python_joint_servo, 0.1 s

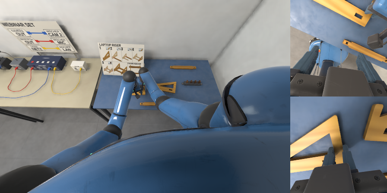R joints -5 28 58 1 -89 21, 584 -170 25, -5 1 -100, -28 -96 0, 21. L joints -35 21 95 1 -114 33, 471 -59 167, 3 -4 -100, -4 -100 3, 94. Torso joints 724. Base. Camera 91 -20 851, 44 -14 -89, -31 -95 0
right.servo_j([-0.082, 0.491, 1.012, 0.017, -1.557, 0.368])
right.gripper.move(0.021)
left.servo_j([-0.605, 0.372, 1.653, 0.016, -1.983, 0.570])
left.gripper.move(0.094)
torso.move(0.724)
base.move(0.000, 0.000, 0.000)

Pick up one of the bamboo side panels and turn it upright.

right.servo_j([-0.083, 0.485, 1.038, 0.017, -1.575, 0.370])
right.gripper.move(0.000)
